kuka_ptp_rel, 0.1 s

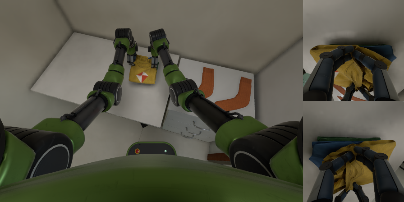R joints -17 42 55 -4 -73 -161, 686 -18 847, -27 7 -96, -96 -1 27, 1, tips 0 -8 143, 12 9 145, -12 11 146. L joints -7 40 58 8 -72 169, 706 127 845, -24 1 -97, 92 -31 -23, 0, tips 0 6 142, 12 -8 144, -12 -9 145. Torso joints 590. Base. Camera 95 0 1572, 40 0 -92, 0 -100 0

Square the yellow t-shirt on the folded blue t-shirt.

R: PTP_REL {A1 -0.12, A2 -0.67, A3 1.46, A4 -0.31, A5 0.11, A6 0.08}
R: GRIP(0.0)
L: PTP_REL {A1 0.19, A2 -0.35, A3 0.96, A4 0.53, A5 -0.14, A6 -0.12}
